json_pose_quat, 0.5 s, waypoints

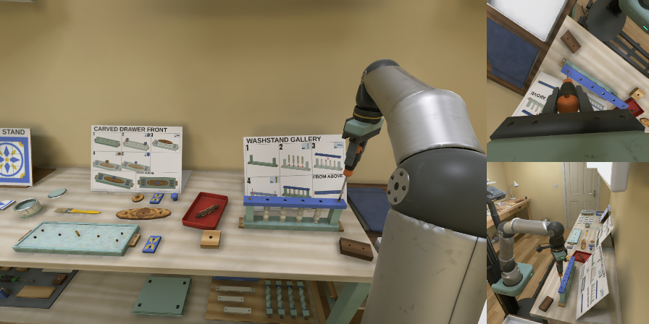R 533 -149 293, 0 0 -100, -61 79 0, 31. Camera 22 154 584, 86 3 -52, 4 -100 0
{"arm": {"position": [0.533, -0.149, 0.293], "rotation": [0.000, -0.322, 0.947, -0.001], "gripper": 0.031}}

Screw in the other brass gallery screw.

{"arm": {"position": [0.533, -0.149, 0.294], "rotation": [0.001, -0.790, 0.614, -0.002], "gripper": 0.022}}
